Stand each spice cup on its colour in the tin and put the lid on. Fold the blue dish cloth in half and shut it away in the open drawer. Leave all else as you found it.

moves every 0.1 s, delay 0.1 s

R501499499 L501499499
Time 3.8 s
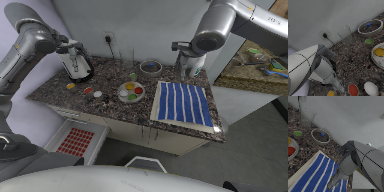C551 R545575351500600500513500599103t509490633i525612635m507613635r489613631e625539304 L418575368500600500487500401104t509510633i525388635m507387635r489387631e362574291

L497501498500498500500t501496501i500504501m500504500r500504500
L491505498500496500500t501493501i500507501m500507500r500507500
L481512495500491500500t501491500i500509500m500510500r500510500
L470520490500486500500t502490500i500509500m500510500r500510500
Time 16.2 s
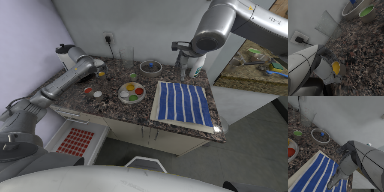C551 R545575351500600500513500599103t509490633i525612635m507613635r489613631e625539303 L421617398479597511454500411047t513481634i525418635m506418636r489417632e375593299

Li500505500r500506500
Li500505500r500506500
Lt501494499i500501499m500502499
Lt501484498i499505499m500504499r500501500
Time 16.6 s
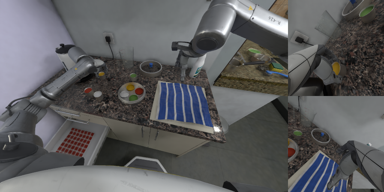C551 R545575351500600500513500599103t509490633i525612635m507613635r489613631e625539303 L421617398479597511454500411046t513483634i525423636m506419636r489424632e375593299

Lt502477496i499509498m500506499
Lt502478496i499512498m500507499
Lt501479496i499514497m500509498r500502499
L501495499t501479496r500503499
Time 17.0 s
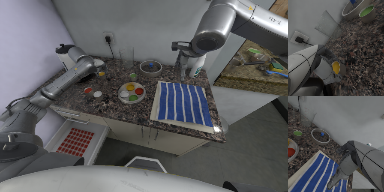C551 R545575351500600500513500599103t509490633i525612635m507613635r489613631e625539303 L421617398479597511454500411042t514479634i525422635m506419636r489425632e375593299

L501488499t501479496
L503478499500501500500t501478495r500503499
L507467500500502500500t501478495
L517466502500505500500t501478495
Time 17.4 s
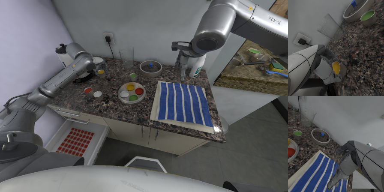C551 R545575351500600500513500599103t509490633i525612635m507613635r489613631e625539303 L422611398479597511453500412042t514480634i525423635m506420635r489426631e375591300

L530474504500510500500t501478495r500502500
L541485504500514501500t501478495
L547492503500516500500t501478495
L548496499500517500500t501478495r500503499e523504520
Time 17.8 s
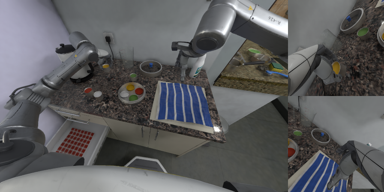C551 R545575351500600500513500599103t509490633i525612635m507613635r489613631e625539303 L436602400480597515439500421042t514480634i525423635m506420635r488427631e379586308

L546497492500518500500t501478495
L543498485500518499500t501478495
L540498480500518499500t501478495
L537498475500518499500t501478495
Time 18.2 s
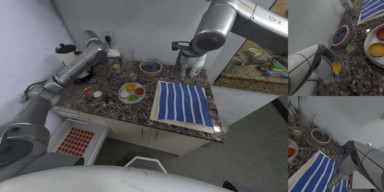C551 R545575350500600500513500599103t509490633i525612635m507613635r489613631e625538303 L456601396485597519420499440042t514480634i525423635m506420635r488427631e387587315

L534497470500518500500t501478495
L530498464500518500500t501478495
L527498458500518499500t501478495
L522499457499516499500t501478495
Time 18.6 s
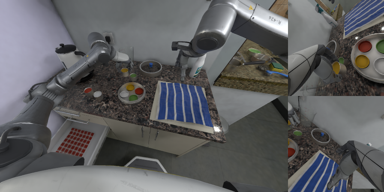C551 R545575351500600500513500599103t509490633i525612635m507613635r489613631e625538303 L470600383490597523407499464042t514480634i525423635m506420635r488427631e389588316

L517500462499513500500t501478495r501502500
L511504473499509500500t501478495
L505509486499505500500t501478495
L502509494t501478495r500503499
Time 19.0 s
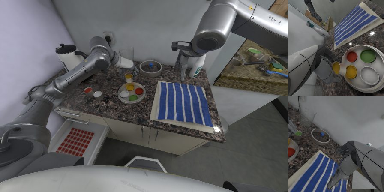C551 R545575351500600500513500599103t509490633i525612635m507613635r489613631e625539304 L477601369495597524402499481042t514480634i525423635m506420635r489427631e388589315

Lt501478495
Lt501478495
Lt501478495
Lt501478495
Lt501478495
L500500499t501478495
L499500499t501478495
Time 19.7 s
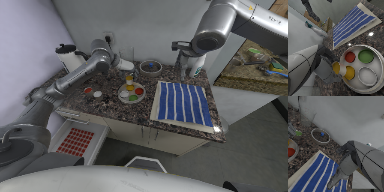C551 R545575351500600500513500599103t509490633i525612635m507613635r489613631e625539303 L478603369495597524402499481042t514480634i525423635m506420635r489427631e388590314

Lt501478495
Lt501478495r500502500
Lt501478495
Lt501478495
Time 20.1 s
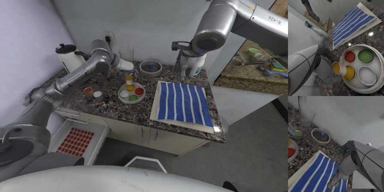C551 R545575351500600500513500599103t509490633i525612635m507613635r489613631e625539303 L477604369495597524402499481042t514480634i525423635m506420635r489427631e387591314

L500500499t501478495r500503499
L499507499t501478495i498513497
L499514499t501478495
L499520498t501478495
